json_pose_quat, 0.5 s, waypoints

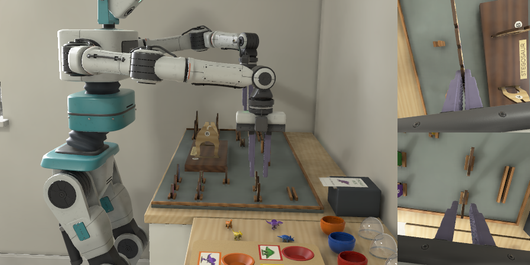R 603 -359 92, 0 0 -100, 100 7 0, 24. L 553 76 178, 2 -9 -100, -100 -7 -2, 5. Base. Camera 612 -1636 466, -13 97 -20, 99 14 1
{"right": {"position": [0.603, -0.359, 0.092], "rotation": [0.002, 0.682, 0.732, -0.002], "gripper": 0.024}, "left": {"position": [0.553, 0.076, 0.178], "rotation": [0.025, 0.732, -0.680, 0.038], "gripper": 0.005}, "base": [0.000, 0.000, 0.000]}

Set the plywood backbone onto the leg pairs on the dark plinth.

{"left": {"position": [0.444, 0.068, 0.198], "rotation": [0.029, 0.732, -0.680, 0.033], "gripper": 0.000}}
